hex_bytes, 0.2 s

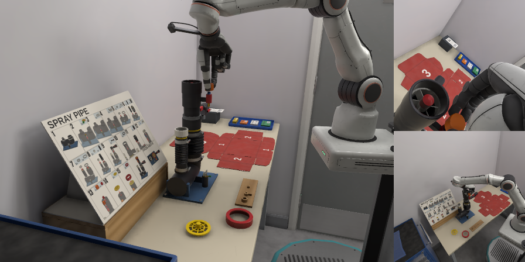R 46 193 1111, 5 100 6, 22 -6 97, 20, tips 22 45 176, 33 86 178, 9 87 177, -14 61 80, -31 59 72. Base. Camera 586, 0 32 95, 100 -1 0

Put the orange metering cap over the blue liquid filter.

8027E6889813801800F50800800800800800800800800800800800800800800800800800800
